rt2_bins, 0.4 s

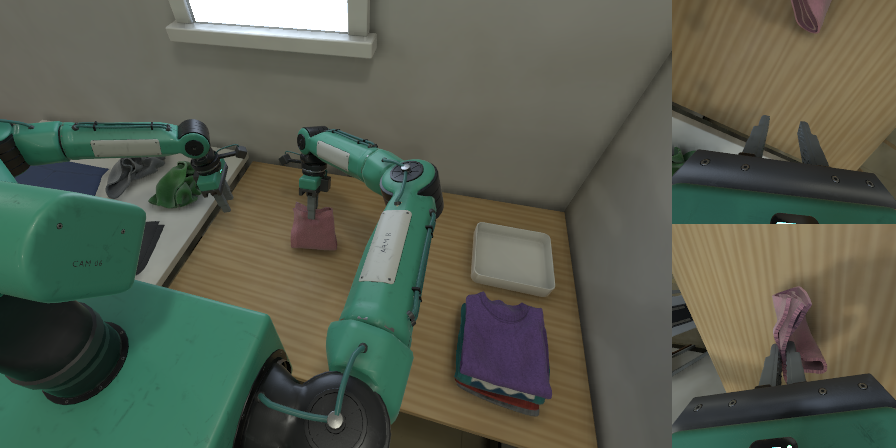R 620 -1 123, -42 -1 -91, 91 3 -42, 7. L 565 225 174, -1 -10 -99, -94 -33 5, 38. Base. Camera 16 -287 871, 60 22 -77, 28 -96 -5

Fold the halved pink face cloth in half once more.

0 120 115 159 129 125 128 245 128 128 128 128 128 128 166 128 128 128
